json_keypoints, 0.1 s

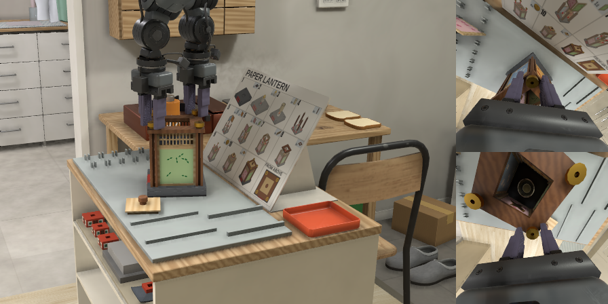R 308 6 958, 0 1 -100, 39 -92 -1, 35. L 449 73 957, 0 0 -100, 39 -92 0, 35. Base. Camera -182 -1397 1362, 42 85 -31, 90 -44 2
{"right": {"points": [307.9, 5.8, 1078.1, 296.9, 31.9, 958.3, 318.5, -18.9, 957.9]}, "left": {"points": [448.9, 72.5, 1077.2, 459.8, 47.4, 957.2, 438.4, 98.3, 957.3]}, "base": [0.0, 0.0, 0.000]}

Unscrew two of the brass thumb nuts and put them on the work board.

{"right": {"points": [307.7, 6.5, 1077.9, 311.0, 33.6, 957.8, 305.3, -21.4, 958.0]}, "left": {"points": [448.8, 72.6, 1077.7, 446.0, 45.3, 957.7, 452.0, 100.2, 957.7]}}
